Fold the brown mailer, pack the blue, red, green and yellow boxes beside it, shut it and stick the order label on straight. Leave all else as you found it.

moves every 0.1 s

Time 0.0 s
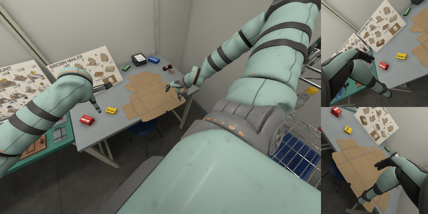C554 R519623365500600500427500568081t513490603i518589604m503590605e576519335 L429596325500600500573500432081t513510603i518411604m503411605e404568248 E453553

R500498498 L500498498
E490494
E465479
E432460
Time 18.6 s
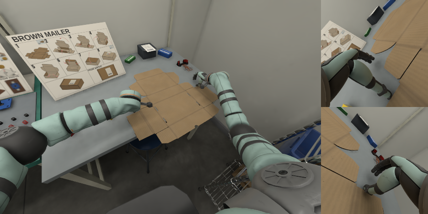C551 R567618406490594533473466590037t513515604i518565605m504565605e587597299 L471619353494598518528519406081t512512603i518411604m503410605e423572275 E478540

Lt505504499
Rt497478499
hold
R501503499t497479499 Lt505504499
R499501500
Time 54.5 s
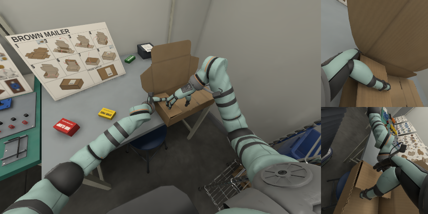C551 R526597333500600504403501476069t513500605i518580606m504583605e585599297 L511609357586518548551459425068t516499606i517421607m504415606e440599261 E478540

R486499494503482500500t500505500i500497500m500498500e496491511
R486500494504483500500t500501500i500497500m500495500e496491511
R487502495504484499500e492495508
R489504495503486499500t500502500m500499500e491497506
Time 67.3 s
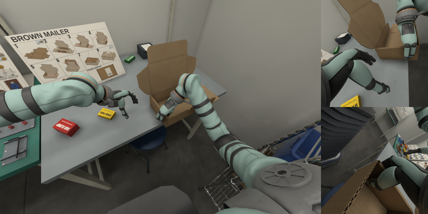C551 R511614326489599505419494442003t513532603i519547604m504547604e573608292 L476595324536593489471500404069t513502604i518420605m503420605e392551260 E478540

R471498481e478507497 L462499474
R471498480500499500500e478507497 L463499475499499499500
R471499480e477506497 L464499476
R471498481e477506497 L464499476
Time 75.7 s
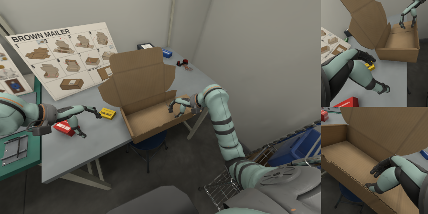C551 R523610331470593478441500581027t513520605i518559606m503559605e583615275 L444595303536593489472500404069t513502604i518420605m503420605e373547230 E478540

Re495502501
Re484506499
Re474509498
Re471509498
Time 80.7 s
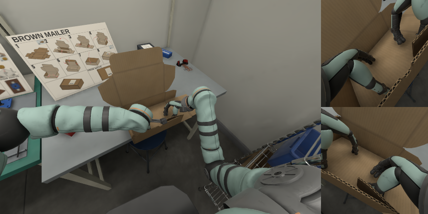C551 R517617332469590470452512587025t512521604i518559606m503559605e564621273 L493618323518598500524495403077t513506604i518416605m503416606e421558278 E478540

Rt501499500e503501497
R499497504501500502500
R497491515503500508500t501498500
R501488525504500512500e503496511 Lm499495500
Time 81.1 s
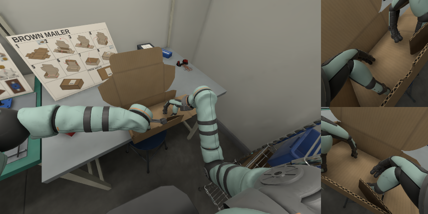C551 R516614335464589472451507587026t513520604i518559606m503559605e563621274 L493618323518598500524495403077t513506604i518416605m504416606e421558278 E478540

R510489535502501513500e508493516
R522492538499501512500e508490519 Lm499495500
R532496536496501509500e513488521
R539498533494501507500e518485523 Lm499494500
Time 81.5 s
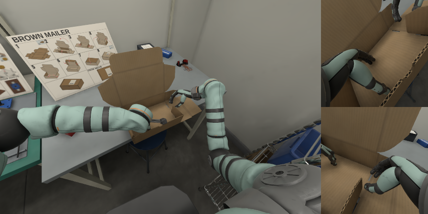C551 R527612350450581469451503587027t513520604i518559606m503559605e568616282 L493618323518598500524495403077t513506604i518416605m504416605e421558278 E478540

R541498532493501505500e520482524
R535498534493501504500e514478528
R522499538493501503500e503475533
R505499538493501502500e492474534
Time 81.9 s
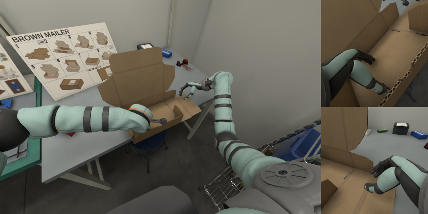C551 R539612364445574461451509587027t513519604i518559606m503559605e574607295 L493618323518598499524495403078t513506604i518416605m503416605e421558278 E478540

R488501534494501501500
R476501518497501500500
R468501495 Lm500494500
R475503476503501499500
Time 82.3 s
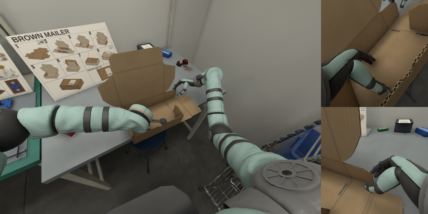C551 R529613370444571457451513586027t513519604i518559606m503559605e568602301 L493619323518598499524495403077t513506604i518416605m504416605e421558277 E478540

R492504464507500499500e499529467
R500503459511500499500e501530460
R497501456514500499500e499529456
R487500458515499499500t499500500e490525457
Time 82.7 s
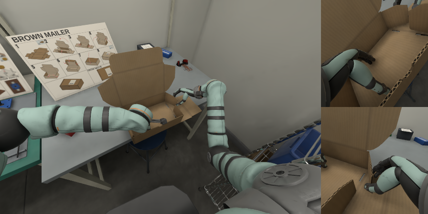C551 R527614352445578472452498588028t513519604i518561606m503559605e568615284 L493619323518598499524495403078t513506604i518416605m503415605e421558277 E478540

R476501464514499499500e487520461
R467501474514500499500i500498499e493514468
R461502486515500499500e498509478 Lm499494501
R462502497514500499500e498504488
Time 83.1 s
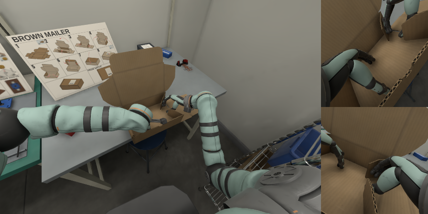C551 R513615344446584491452479585027t512519604i518558605m503559605e564622270 L493618323518598499524495403078t513506604i518416605m504415605e421558278 E478540

R469502505511501499500t501500501e497501497
R480501507507501500500e497500501
R491500504503500500500e499500501
R497500501501500500500
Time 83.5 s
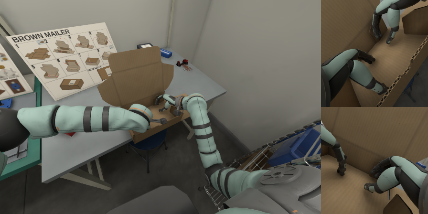C551 R506616346447585499453471584026t513519605i518558605m503558605e563622269 L493618323518598499524495403079t513506604i518416605m503414605e421558278 E478540

Lm499497500
Lm500497501
Lm500498501
Rm501501500
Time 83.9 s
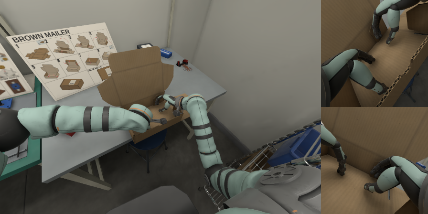C551 R506616346447585500453471584026t513519605i518558605m503558605e563622269 L493619323518598500524495403078t513506604i518416605m503414605e421558278 E478540

Lm499499501
hold
R501495498t500498499i500503500m500504500
R506485495m500505500
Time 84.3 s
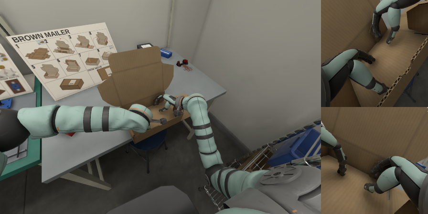C551 R506615346447585499453471584029t513519605i518560605m504560605e564622269 L493618323518598500524495403078t513506604i518416605m503414605e421558278 E478540

R511475492499499500500t500497499i500504500m500506500 Lm500500501
R514470492496498500500t500496500i500503500m500506500
R516469495492497500500t500495500i500504500m500506500
R516471501488495500500i500504500m500505500
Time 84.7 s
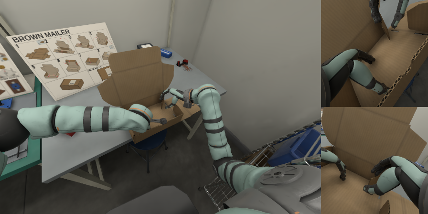C551 R512604343447584493451476584038t513515604i518563605m504566605e572619276 L493618323518598500524495403078t513506604i518416605m504414605e421558278 E478540

R517474505485494500500t500496500i500505500e525474537 Lm499501500
R519477507484494501500t500496500m500501500e524473533
R522481509486495502500t500495500i500504500m500502500e522476523
R526489510491498505500t500496500i500504500m500502500 Lm499501501
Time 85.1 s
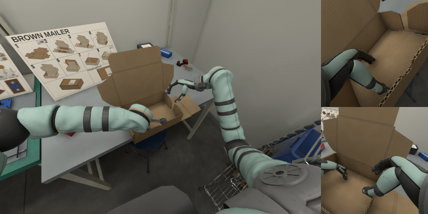C551 R522594346447579469444495583048t513509604i518569605m504570605e583607289 L493619323518598499524495403078t513506604i518416605m503415604e421558277 E478540

R528497511495501507500t500496500m500503500
R529503511499503508500t500496500i500504500m500504500
R530507512501504509500e499508489 Lm499502502
R530508512501505509500t500495500i500505500m500505500e497509490
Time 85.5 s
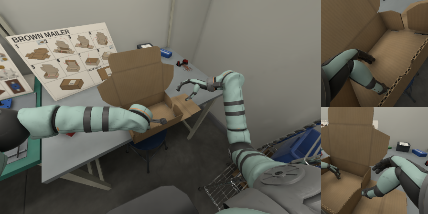C551 R535595351435570470449489585056t513505604i518574605m504574605e586608286 L493619323518598499524495403078t513506604i518416605m503414605e421558277 E478540

R529508512501505509500t500497500i500503500m500503500e498506493
R529509512501504508500t500494500i500505500m500505500e499504495
R530509512501504508500t500497500i500502500m500502500e499502497
R530508512501504509500t500494500i500506500m500505500e499501499
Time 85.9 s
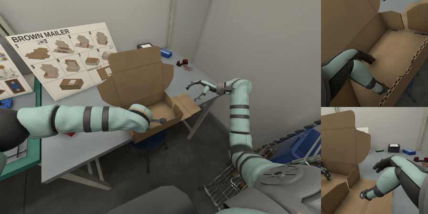C551 R548599357424560475457482588066t512500604i518578605m504578605e586610283 L493618323518598500524495403078t513506604i518416605m503415605e421558277 E478540

R529509512501505509500t500497500i500503500m500503500 Lm500503501
R528512511502506509500t500494500i500506500m500506500
R526517510503506509500t500497500i500503500m500503500
R523525508503507511500t500495499i500505499m500506500 Lm499503502
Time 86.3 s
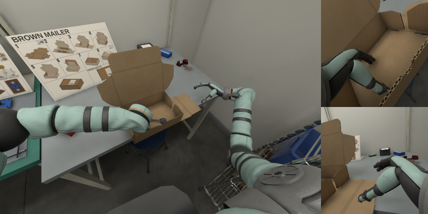C551 R559604362415550483466474590077t512494604i518584605m504584605e586610282 L493618323518598500524495403078t513506604i518416605m504415605e421558277 E478540

R519533506503508511500t500497500i500503500m500503500
R512540503503508509500t500496499i500504499m500505500e482509498
R501537498502506506500
R485520491 Lm500504501
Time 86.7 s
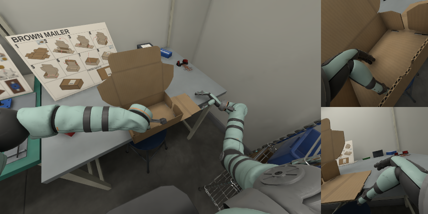C551 R564620364407537494480466592081t512490603i518587605m504589605e579614280 L493618323518598500524495403078t513506604i518416605m503415606e421558277 E478540

R479501488497502500500
R486486493491504500500
R494480499486505500500t501500500
R497482501483504501500
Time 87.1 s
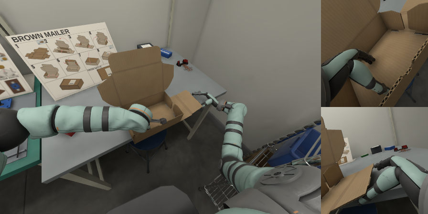C551 R558616361407536494486481597081t512489603i518586605m504590605e577618274 L493618323518598500524495403078t513506604i518416605m504415605e421558277 E478540

R496485500483503502500e507497501
R495488500483503503500
R491490500484501503500 Lm499504501
R481493501487496503500
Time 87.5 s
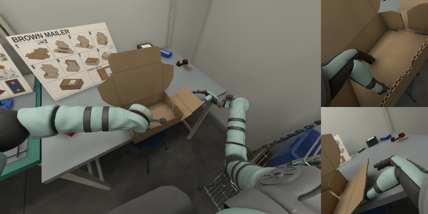C551 R555612361406530487488506599081t512489603i518586605m504590605e581616275 L493619323518598500524495403078t513506604i518416605m503415605e421558277 E478540

R471497503491492503500t502501500
R463501504495488502500t503501500
R459503505497484501500
R459502505499483501500t503502501e483490528
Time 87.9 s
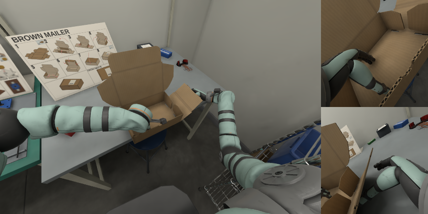C551 R541613362409526468471513595081t512489602i518586605m504590605e579613283 L493619323518598500524495403078t513506604i518416605m503415605e421558277 E478540

R463499503501483501500t503503501i500502499m500499500e482489528
R468495502502483500500t503502500e486486527
R473491501502483499500m500498500e489483527
R476490499501483499500t503502500m500499500e489481526
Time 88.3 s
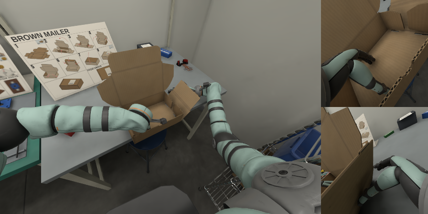C551 R526611363422526443443510582081t512489601i518584606m504588605e572607295 L493618323518598500524495403078t513506604i518416605m503415605e421558277 E478540

R478491497500484499500t502497499 Lm500505502
R480492494498484498500t502498499
R483493493496485498500t501503503i500502499
R488494493495489498500t501510505i500499500m500498500
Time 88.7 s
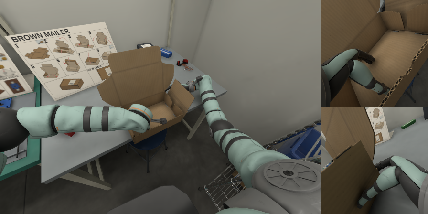C551 R519608360438524425426514565081t511487602i518583606m504588605e568599304 L493618323518598500524495403078t513506604i518416605m504415605e421558277 E478540

R491495494495494497500t501511505m500497500
R494495495495497497500t501510503
R496496495496499498500t501508502i500501499
Rt502507502i500501500m500498501
